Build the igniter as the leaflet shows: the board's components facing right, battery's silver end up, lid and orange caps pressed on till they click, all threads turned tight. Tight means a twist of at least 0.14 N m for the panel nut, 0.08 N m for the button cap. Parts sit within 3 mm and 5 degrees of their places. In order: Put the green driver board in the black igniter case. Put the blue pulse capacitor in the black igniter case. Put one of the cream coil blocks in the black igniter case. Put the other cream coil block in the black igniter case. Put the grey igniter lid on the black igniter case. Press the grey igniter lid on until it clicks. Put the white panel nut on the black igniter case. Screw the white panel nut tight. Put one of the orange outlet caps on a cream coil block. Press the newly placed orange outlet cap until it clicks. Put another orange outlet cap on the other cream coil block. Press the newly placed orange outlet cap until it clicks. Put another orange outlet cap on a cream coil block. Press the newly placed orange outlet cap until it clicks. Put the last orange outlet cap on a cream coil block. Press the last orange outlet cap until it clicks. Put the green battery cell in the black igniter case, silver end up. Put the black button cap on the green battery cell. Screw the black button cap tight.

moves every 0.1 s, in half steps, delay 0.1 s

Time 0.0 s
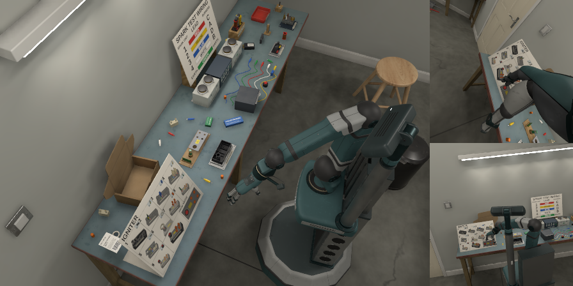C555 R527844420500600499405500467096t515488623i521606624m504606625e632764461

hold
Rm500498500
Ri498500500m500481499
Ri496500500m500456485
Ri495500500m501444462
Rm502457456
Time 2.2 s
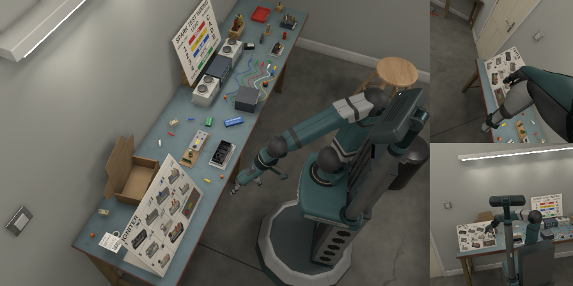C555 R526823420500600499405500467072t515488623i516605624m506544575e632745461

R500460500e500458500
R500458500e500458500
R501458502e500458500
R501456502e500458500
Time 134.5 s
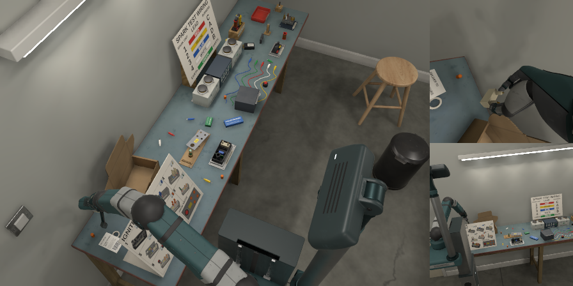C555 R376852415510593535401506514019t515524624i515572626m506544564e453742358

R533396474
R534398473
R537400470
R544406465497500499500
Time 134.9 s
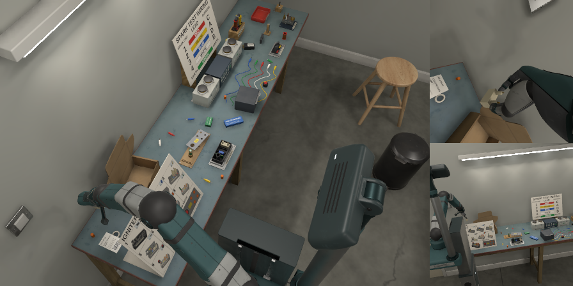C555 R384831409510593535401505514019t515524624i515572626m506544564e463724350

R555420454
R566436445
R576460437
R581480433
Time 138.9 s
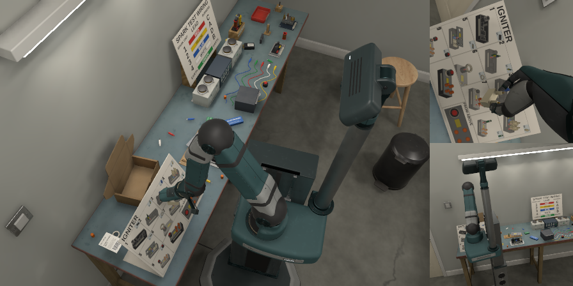C555 R455849426506594534400506500019t515524624i515572626m506544564e499710404

R502500508 B452502454
B444503448
B438503444
B435503442
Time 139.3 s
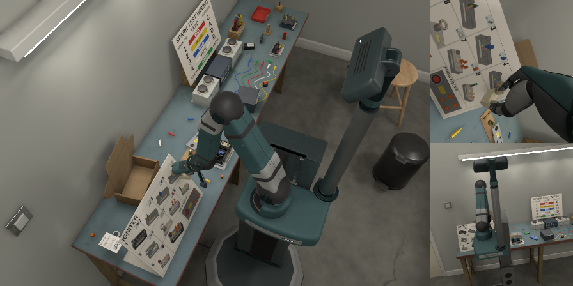C555 R469849461511594533401506515019t515524624i515572626m506544564e509711432

B435503441
B438503442
B443503447
B451502455
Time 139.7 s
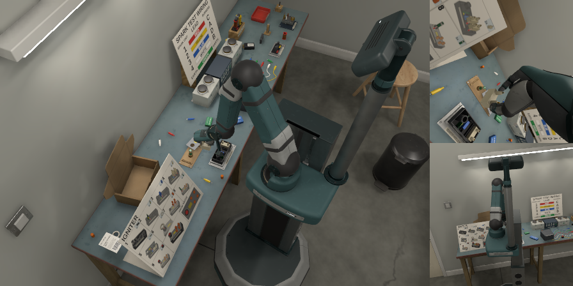C555 R492849498516594530405506532019t515524624i515572626m506544564e526711462

B461502465
B472501475
B484501487
R498500497
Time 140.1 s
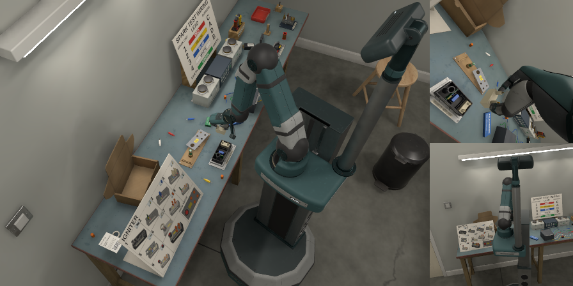C555 R504849514518594529408506539019t515524624i515572626m506544564e535711475

hold
hold
hold
hold
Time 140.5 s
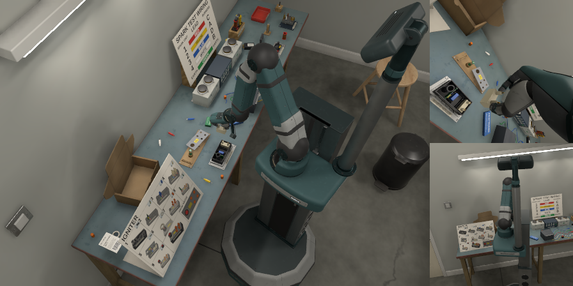C555 R504849513518594529408506539019t515524624i515572626m506544564e535711475

R502526499
R502556499
R504580502
R507594502502500499500
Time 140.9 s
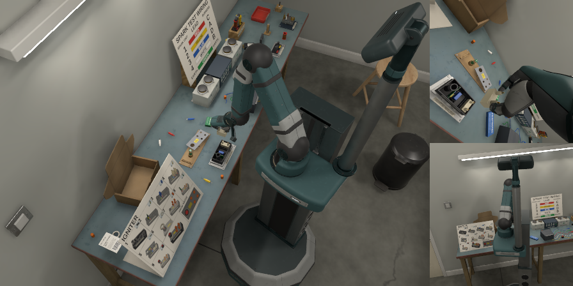C555 R505859514519594529408506539019t515524624i515572626m506544564e529719484

R507598499503500500500
R508594497
R506578498
R502556499
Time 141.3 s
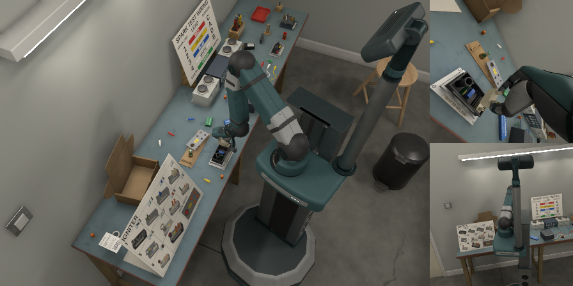C555 R506879514519594530408506540019t515524624i515572626m506544564e519739496

R500528500
R500508497
hold
hold
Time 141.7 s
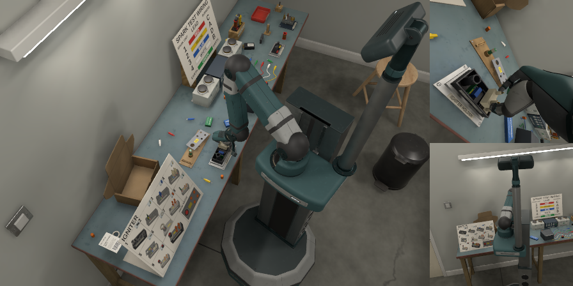C555 R506882513519594530408506540019t515524624i515572626m506544564e517743498

R500510500
R500520500
R500524500
R500522500
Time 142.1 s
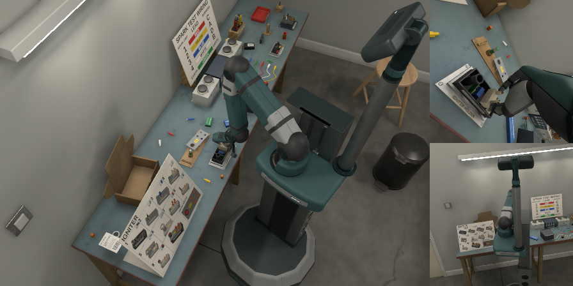C555 R506886513519594530408506540019t515524624i515572626m506544564e516746499

R500514500
hold
hold
hold
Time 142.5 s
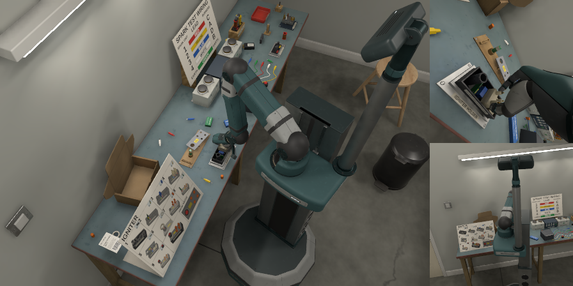C555 R506888513519594530408506540019t515524624i515572626m506544564e516748500

R499506498
R499512498
R500516500
R500514500503498500500
R500508500
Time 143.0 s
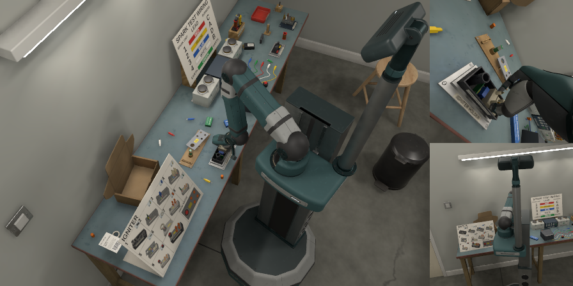C555 R506890513519594530408506539019t515524624i515572626m506544564e515752501

R500502500500500500500
R500502500
hold
hold
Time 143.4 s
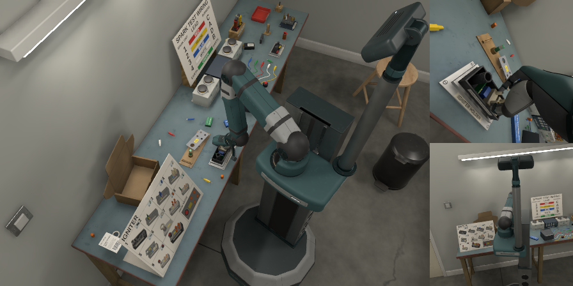C555 R506891513518593531408505539019t515524624i515571626m506544564e515752501

Rt500505499i500495499
Rt500502500i500498500
Rt500499500i500501500
Rt500497500i500504500
hold
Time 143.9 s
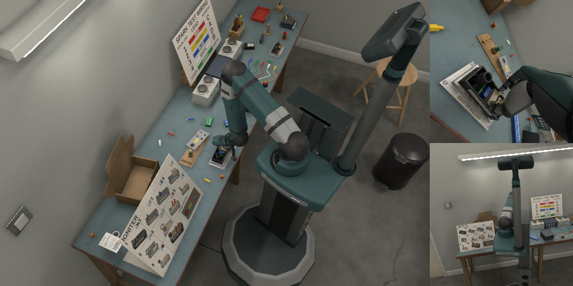C555 R506891513518593531408505539022t515522624i515572625m506544564e515752501

hold
R500500500
R500486500t500499500m500499504
R500470500i500499500m500499507
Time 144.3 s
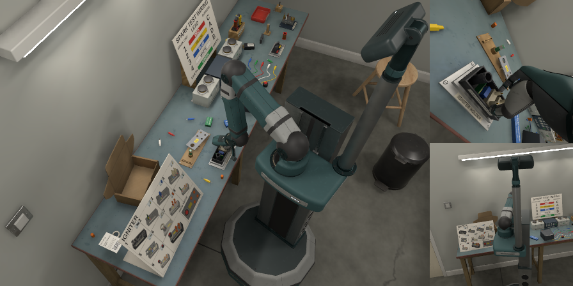C555 R506890513518593530408505539024t515520624i515575625m506544565e515751500

R500464500m500499507
R500468500m500500506
R500480500
hold
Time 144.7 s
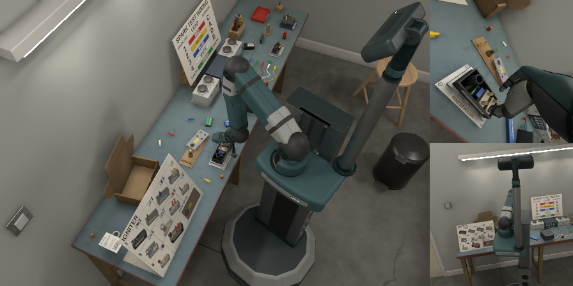C555 R506884513518593531408505539024t515520624i515574625m506543573e517744498

Rm500500501
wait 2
Rt500496501i501505501m500500505
Rt500487502i502512502m499502520
Rt500476500i502524500m498522542
Rt500474498i505526498m498555545
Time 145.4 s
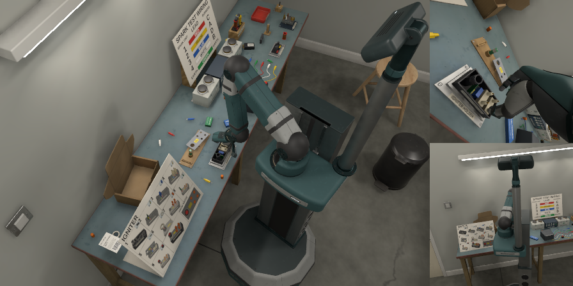C555 R506884513518593530408505539036t515512626i516583627m506543586e517744498

Rt500480497i503518497m499554531
Ri504509498m500538510
Rm500519500
Rm500510499
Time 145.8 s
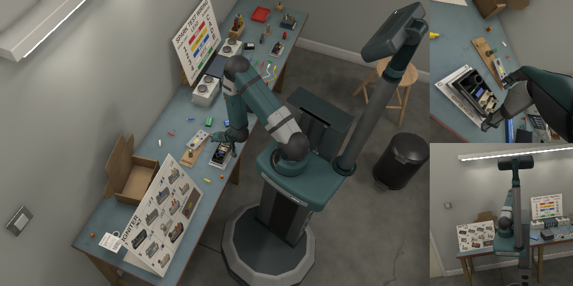C555 R506884513518593530408505539096t515488623i520606624m504598626e517744498

B499500501
B497500510
B493500527
B488499546
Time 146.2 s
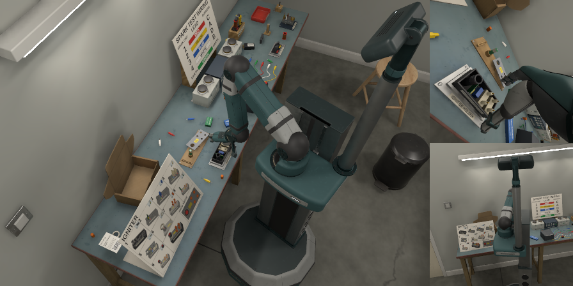C555 R505884513518593531408505538096t515488623i521606624m504606625e516744498

R500500500 B484499561
B482499569
B482499570
B484499564
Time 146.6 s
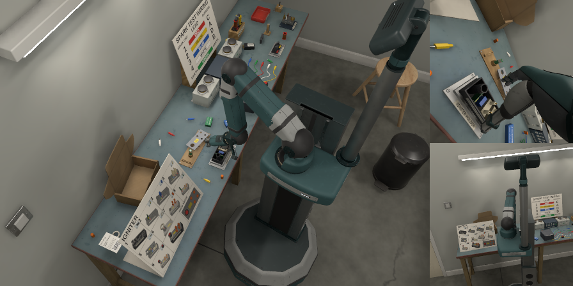C555 R500884506513593533403505522096t515488623i521606624m504606625e513744492

B487499551
B491499532
hold
R500500500
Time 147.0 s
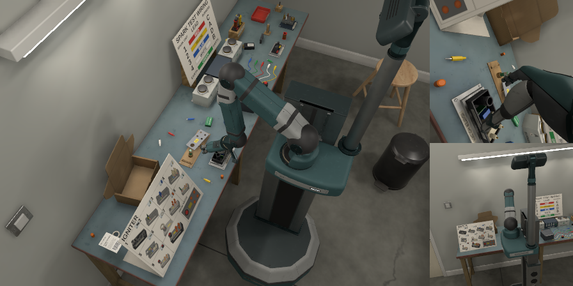C555 R497884500508593534401505510096t515488623i521606624m504606625e512744488

R500500500
hold
hold
hold
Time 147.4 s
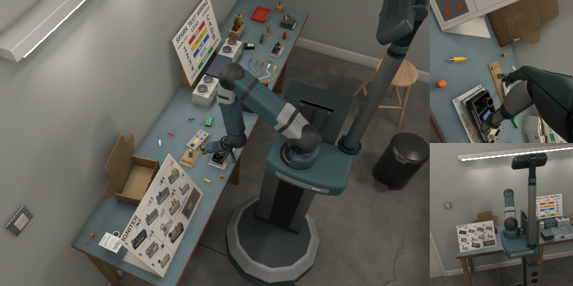C555 R497884500508593535401505510096t515488623i521606624m504606625e512744489

hold
R489500515496508501500t500503501i500497501m500496500
R476498531491516506500t500511501i500488501m500488500
R464498546488524507500m500488500
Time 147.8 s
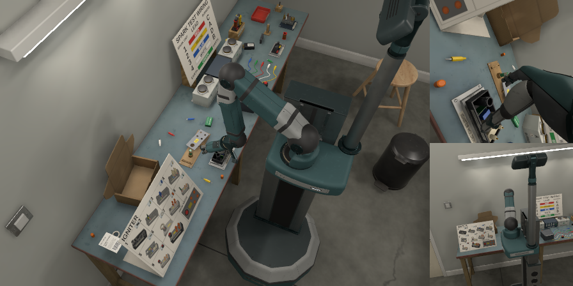C555 R496884502509594532401505514096t515489623i521604625m504604625e513743490

R459498555486528508500t500513500i500488500m500488500
R454498559486530508500t500501500i500501500m500499500
R454496559484530508500t500506500i500496500m500497500
R454498559487528510500t500503500i500499500m500499500
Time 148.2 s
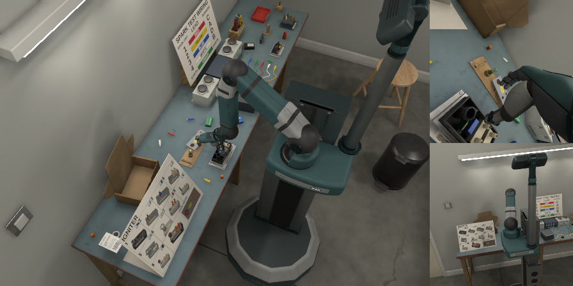C555 R487883513509598520406502533078t515501624i521594626m504593625e516743493

R455498561487528510500t500508500i500495500m500497500
R455498561487528510500t500503500i500497500m500496500
R458500557487528510500t500503500m500498500
R469514542490520508500t500499500m500498500
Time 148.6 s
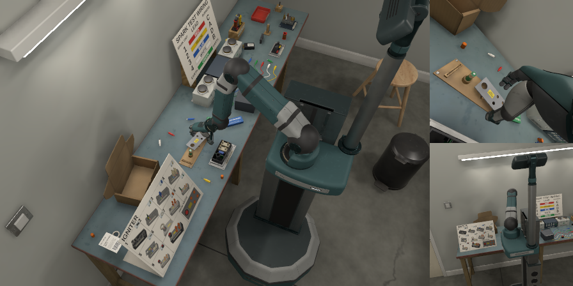C555 R477883525505600508415500552068t515507624i521589625m504589625e517745496

R484526526495512504500i500499500m500499500
R494520511
hold
hold
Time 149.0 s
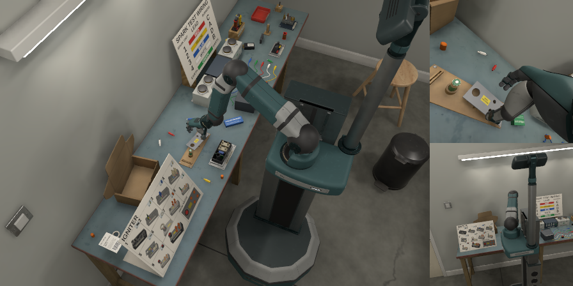C555 R473887530503600504419500559067t515506624i521588625m504588625e516750498

hold
R500516500
R501532502
R501540502
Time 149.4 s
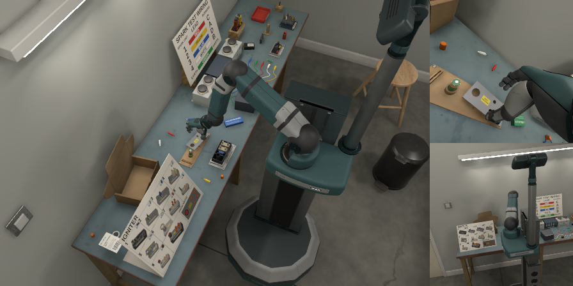C555 R473889530503600504419500559067t515506624i521588625m504588625e515753499

R501538502
R500534500
R500528500
R500518500
